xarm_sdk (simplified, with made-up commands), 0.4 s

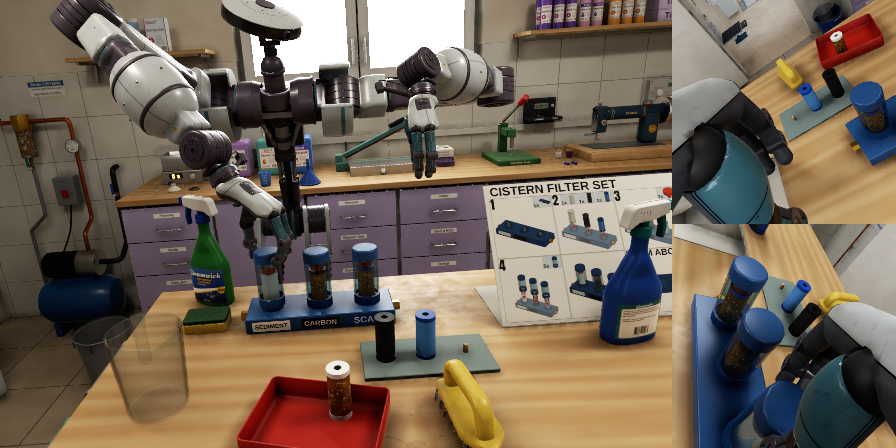R 668 12 165, -1 0 -100, 54 84 0, 50, tips 21 21 153, 30 92 155, 5 91 154. L 507 369 294, 0 -1 -100, -100 -2 0, 46, tips 21 -25 153, 30 -91 155, 6 -91 154. Base. Camera 1613 166 522, -95 0 -31, 2 100 -7
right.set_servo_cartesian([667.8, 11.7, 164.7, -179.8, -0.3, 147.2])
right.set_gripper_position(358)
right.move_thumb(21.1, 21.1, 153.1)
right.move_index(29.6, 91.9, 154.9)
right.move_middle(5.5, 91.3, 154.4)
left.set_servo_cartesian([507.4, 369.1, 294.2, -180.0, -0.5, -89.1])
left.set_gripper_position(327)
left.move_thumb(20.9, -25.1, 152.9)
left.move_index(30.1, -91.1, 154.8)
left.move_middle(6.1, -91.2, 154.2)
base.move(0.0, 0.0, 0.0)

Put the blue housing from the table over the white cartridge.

right.set_servo_cartesian([667.4, 10.3, 164.3, -179.5, -0.1, 155.7])
right.set_gripper_position(382)
right.move_thumb(20.9, 19.5, 153.2)
right.move_index(29.6, 93.9, 155.0)
right.move_middle(5.2, 93.0, 154.6)
left.set_servo_cartesian([507.1, 368.8, 294.3, -180.0, -0.5, -89.1])
left.move_thumb(21.0, -24.4, 152.9)
left.move_index(30.0, -91.4, 154.8)
left.move_middle(6.2, -91.1, 154.2)
base.move(0.0, 0.1, 0.0)
